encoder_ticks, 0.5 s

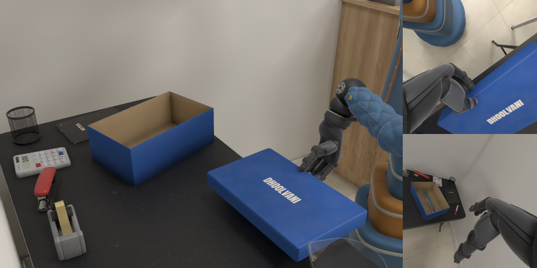R joints 120 18 -80 95 -102 97 -104, 511 -23 482, 0 0 -100, 100 0 0, 96, tips 17 -13 122, 29 106 123, 6 107 125, -18 107 121. L joints 20 55 -57 135 12 -100 -71, 345 343 68, 65 65 -40, 28 29 91, 23, tips 17 -27 123, 25 -66 125, 6 -69 126, -14 -62 120. Torso joints 353. Camera 338 1278 685, 24 -84 -49, -96 -26 -2
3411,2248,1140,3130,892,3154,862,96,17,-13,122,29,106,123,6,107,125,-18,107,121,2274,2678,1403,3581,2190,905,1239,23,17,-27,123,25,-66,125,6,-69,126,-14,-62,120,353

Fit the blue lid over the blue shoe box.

3411,2249,1140,3131,892,3154,862,96,17,-13,122,29,106,124,6,107,125,-18,107,121,2373,2764,1527,3635,2392,859,1176,8,19,-50,116,24,-52,120,6,-57,122,-14,-62,119,353
